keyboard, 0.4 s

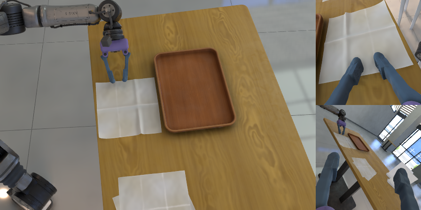R -400 747 39, 61 7 79, 74 -40 -54, 100. L -129 990 714, 11 61 -78, -99 0 -14, 22. Camera 1769, 0 85 53, 100 0 0

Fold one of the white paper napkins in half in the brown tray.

L> d19 r3 s58 k1 z18
